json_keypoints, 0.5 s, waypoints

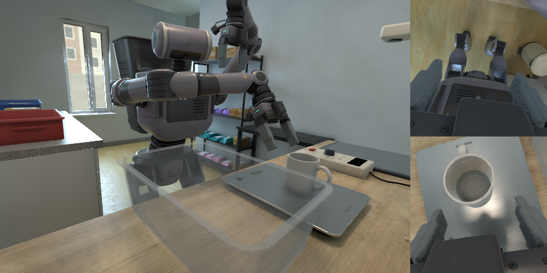R 596 7 144, 59 -5 -81, -9 -100 0, 94. L 338 50 373, 0 0 -100, 0 -100 0, 94. Camera 889 -540 292, -74 63 -23, 64 76 4
{"right": {"points": [525.7, 13.0, 240.5, 601.5, 63.2, 143.7, 591.5, -50.2, 144.0]}, "left": {"points": [337.6, 49.9, 492.7, 337.5, -7.1, 372.7, 337.5, 106.9, 372.7]}}

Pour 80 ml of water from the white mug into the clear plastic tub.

{"right": {"points": [517.5, -11.5, 304.9, 579.3, 39.1, 198.8, 568.6, -74.2, 199.6]}, "left": {"points": [337.7, 49.8, 492.6, 337.6, -7.2, 372.5, 337.6, 106.8, 372.6]}}
